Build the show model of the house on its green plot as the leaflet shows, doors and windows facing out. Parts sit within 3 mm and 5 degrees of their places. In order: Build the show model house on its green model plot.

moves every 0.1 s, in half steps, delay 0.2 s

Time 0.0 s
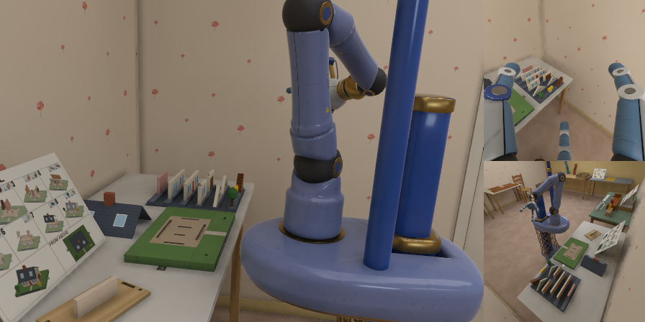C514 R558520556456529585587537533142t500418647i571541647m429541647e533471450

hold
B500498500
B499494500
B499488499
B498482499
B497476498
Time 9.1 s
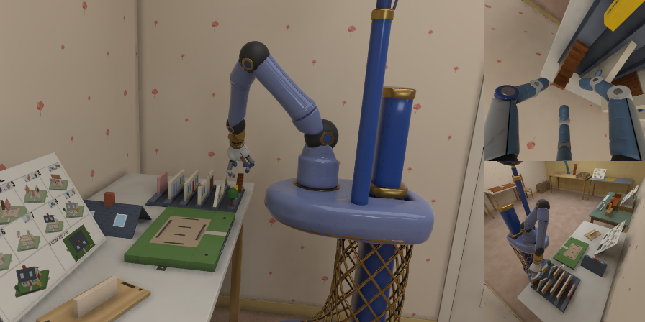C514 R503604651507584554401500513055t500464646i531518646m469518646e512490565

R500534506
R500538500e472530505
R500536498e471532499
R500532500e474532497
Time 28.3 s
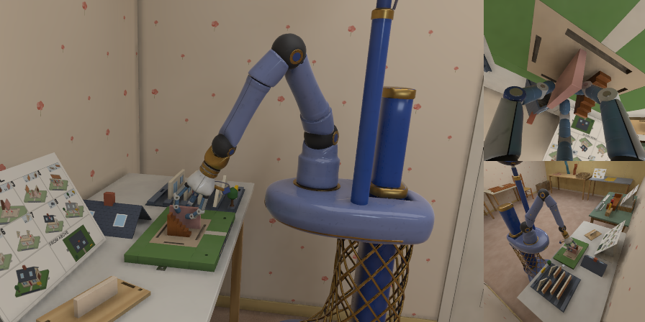C514 R462610540453588508485501401029t500475646i518511646m482511646e535485530

R502424509500506500500
R502416523500516502500m498501500
R502414540501524504500
R504432550500532506500e551480511
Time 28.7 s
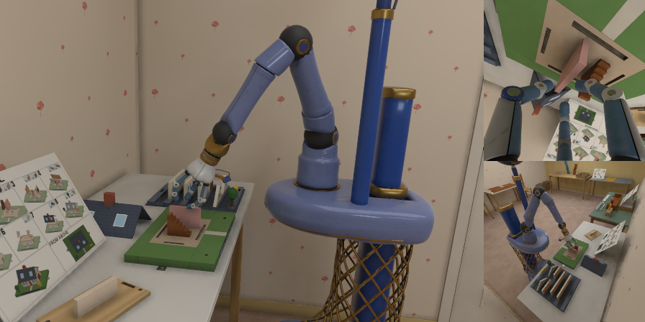C514 R462596542453588510482501402041t500471646i525514646m476515647e543476540

R504456557500536506500
R502476558500538506500
R501488560501538504500
R503498561501538504500
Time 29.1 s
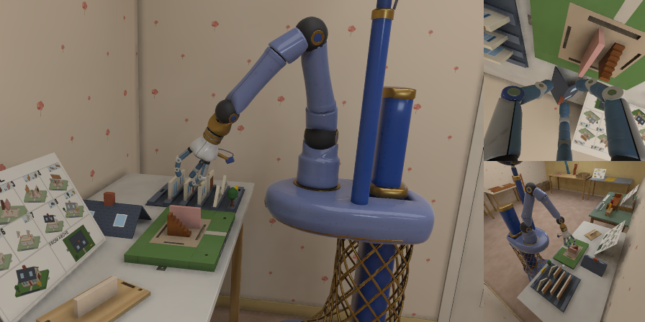C514 R463583553453586520459499409042t500471647i525514647m475515647e552473542

R504504559501538504500
R504508559501538504500
R503512561501538504500
R503518561501538502500
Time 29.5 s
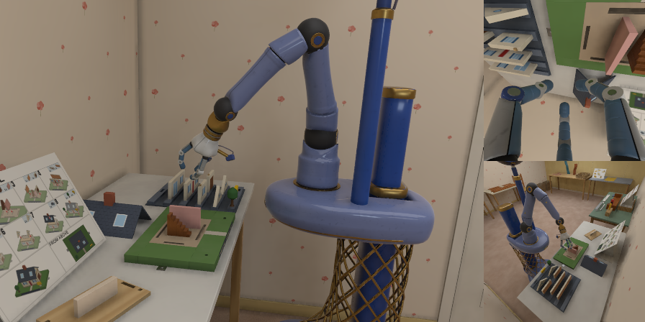C514 R464583567458584533435497424042t500471647i525514647m475515647e550475537

R503520561500538502500
R504520559500538502500
R504520559502538500500
R502520556504536501500
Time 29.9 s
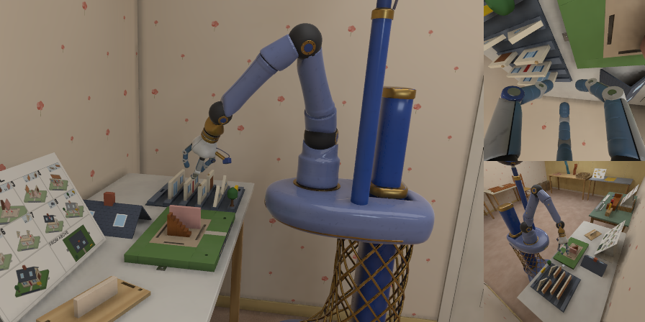C514 R465587580467584543416495446042t500471647i525514647m475515647e542480533

R502520556504536501500
R502518556504536499500
R502520556505536497500
R502520556505536497500e443538504
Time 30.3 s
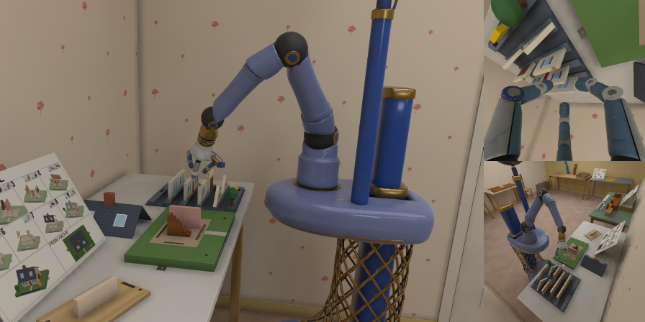C514 R466591593480582553404495471042t500471647i525514647m475515647e531487529

R502520556507536498500e445540506
R502520550507534496500
R501518544507530496500
R500518533507520498500
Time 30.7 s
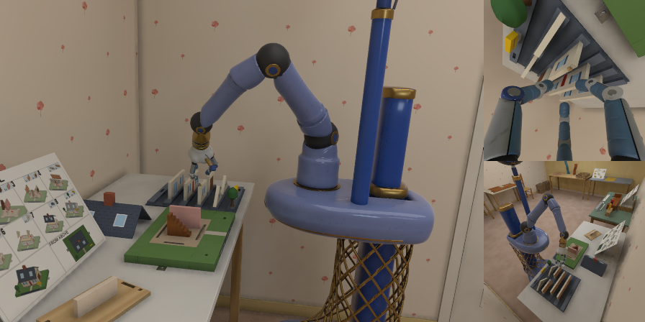C514 R467596607500580560400499501042t500471647i525514647m475515647e519496530

R501520521504512499500
R501512511
R499504504500502500500
R500500500
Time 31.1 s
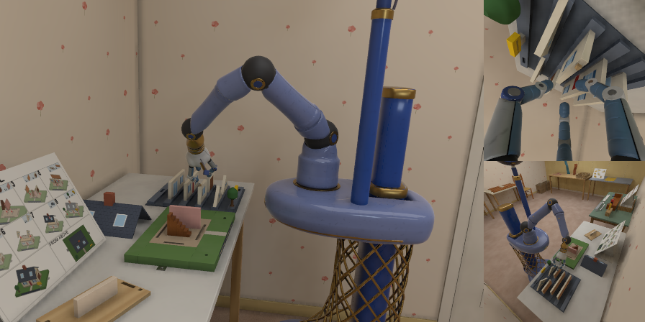C514 R467600612508578563401500512042t500471647i525514647m475515647e513503531

hold
hold
R500516500t500502500i498499500m502499500
R498534500501502502500t500505500i496498500m504497500
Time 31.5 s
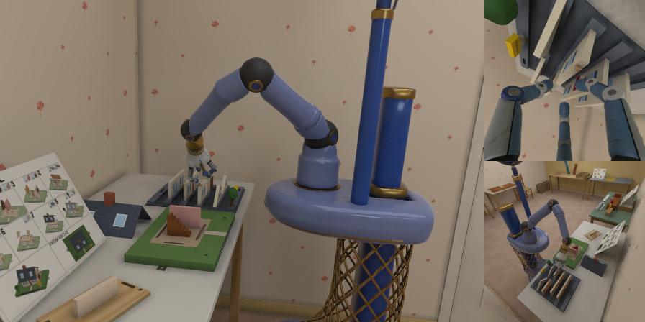C514 R467600612508578562401500512042t500471647i525514647m475515647e513503531

R498544500
R500542500500500500500t500505500i496498500m504497500
R500534500t500505500i496498500m504498500
R500524500t500505500i496498500m504498500
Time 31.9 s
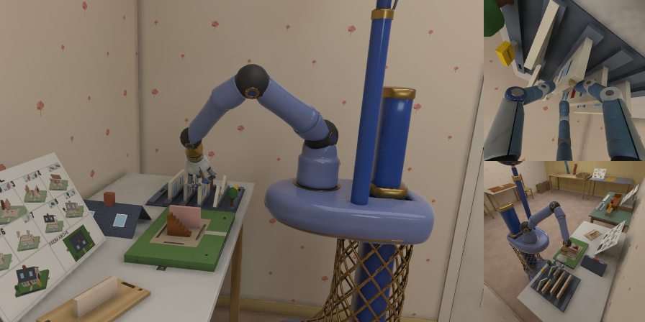C514 R467609612508577563401500513033t500476646i521512647m479512647e509509530

Rt500505500i496498500m504498500
Rt500505500i496497500m504497500
R500500500t500505500i496497500m504497500
Rt500505500i495497500m505497500
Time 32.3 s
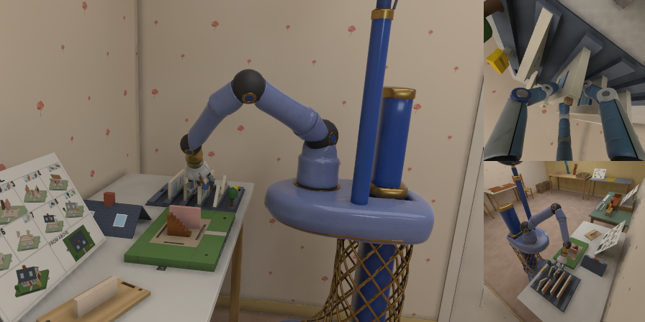C514 R467612612508577563401499513021t500483647i516509647m483509647e508511529

Rt500499500i495497500m505497500
Ri500500499m505497499
Rt500499499i501500499m506496499
Rm505496499
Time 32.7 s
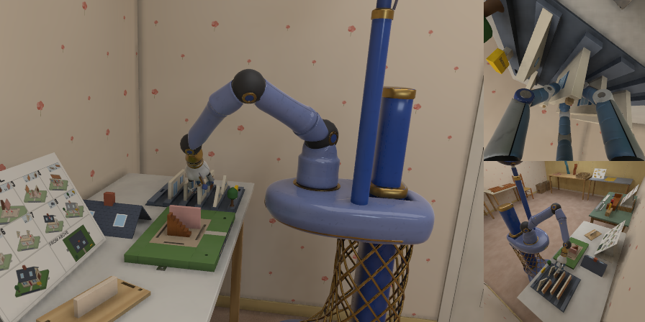C514 R467612612508578563401500513016t500482647i513508647m487508647e508511530

Rm505496499
Rm505496499
Rt500509496i491495495m509494494
R500498500t500517492i481489489m517489487
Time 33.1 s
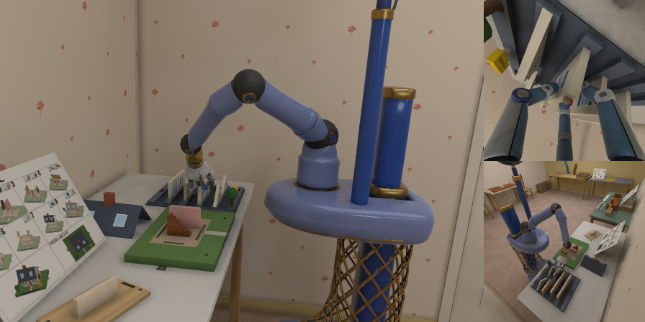C514 R467612612508578563401500513015t500481647i515508646m492506647e508511530

R500496500t500523487i475486483m523485480
R500494500t500522488i482488488m519484484
R500492500i482488487m518484484
R500482498
